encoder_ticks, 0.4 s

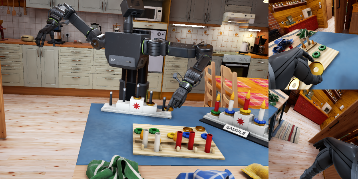R joints -14 128 27 114 101 -54 45, 493 -282 337, 0 0 -100, 100 0 0, 81, tips 13 -10 103, 18 89 104, 3 90 105, -11 90 102, -24 88 86. L joints 79 97 -97 103 110 -33 3, 443 443 98, 3 -40 -92, -100 -6 0, 27, tips 13 -11 104, 13 -65 105, 5 -37 56, -8 -34 50, -18 -33 45. Torso joints 708. Base. Camera 1519 724 480, -88 -39 -26, -42 91 7
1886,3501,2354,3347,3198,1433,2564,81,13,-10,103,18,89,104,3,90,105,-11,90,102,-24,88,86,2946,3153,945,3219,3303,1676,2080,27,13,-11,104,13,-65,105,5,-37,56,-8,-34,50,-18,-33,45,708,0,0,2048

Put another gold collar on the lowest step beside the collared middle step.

1882,3499,2355,3347,3195,1433,2565,81,13,-10,103,18,89,104,3,90,105,-11,90,102,-24,88,86,3003,3362,950,3470,3263,1599,2097,13,13,-21,103,14,-56,104,5,-38,53,-8,-35,48,-18,-34,43,709,0,0,2048
